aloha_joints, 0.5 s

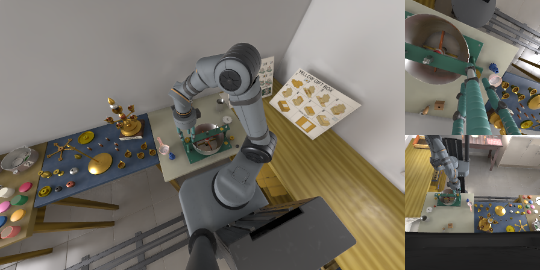R joints 59 -98 22 116 -13 49 142, 393 71 187, 0 0 -100, -90 44 0, 48. Torso joints 803. Base. Head -22 58. Camera 4 143 822, 49 -20 -85, -37 -93 0
[1.032, -1.715, 0.392, 2.017, -0.220, 0.846, 2.487, 0.37, 0.803, 0.000, 0.000, 0.000, -0.383, 1.011]

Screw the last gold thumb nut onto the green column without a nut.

[1.077, -1.589, 0.229, 2.089, -0.224, 0.953, 1.657, 0.37, 0.803, 0.000, 0.000, 0.000, -0.381, 1.008]
